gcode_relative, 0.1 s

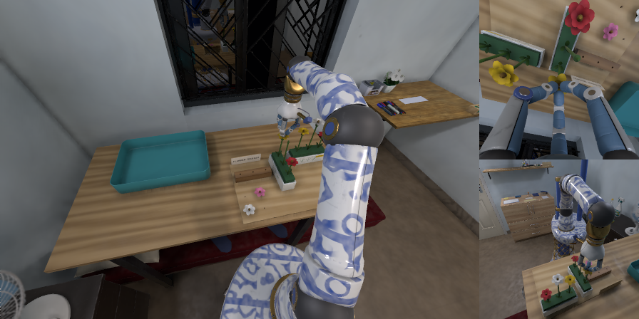R 616 27 225, 0 0 -100, -10 99 0, 6, tips 0 -11 146, 9 5 146, -10 5 146. Base. Camera 18 158 717, 66 6 -75, 9 -100 0

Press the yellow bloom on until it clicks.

G91 G1 X0.0 Y0.2 Z2.4 A0.0 B0.0 C0.0 S6.6
